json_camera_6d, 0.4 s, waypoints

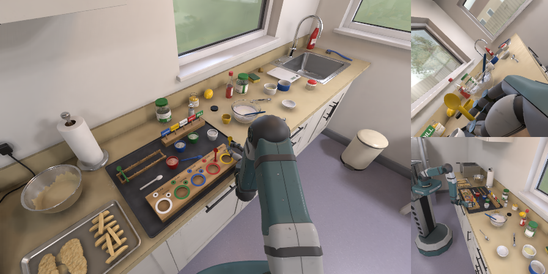R 117 44 929, -63 -54 56, 78 -44 45, 4, tips 15 37 124, 24 56 125, 6 56 125. Base. Head -2 44. Camera 752, 0 -71 -70
{"arm": {"position": [0.117, 0.044, 0.929], "rotation": [-0.002, -0.718, -0.696, 0.779, -0.438, 0.449], "gripper": 0.004, "thumb": [0.015, 0.037, 0.124], "index": [0.024, 0.056, 0.125], "middle": [0.006, 0.056, 0.125]}, "base": [0.000, 0.000, 0.000], "head": [-0.028, 0.777]}

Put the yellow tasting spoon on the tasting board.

{"arm": {"position": [0.117, 0.052, 0.935], "rotation": [-0.002, -0.718, -0.696, 0.779, -0.437, 0.449], "gripper": 0.000, "thumb": [0.015, 0.042, 0.123], "index": [0.023, 0.053, 0.124], "middle": [0.006, 0.053, 0.124]}, "base": [0.000, 0.000, 0.000], "head": [-0.028, 0.776]}
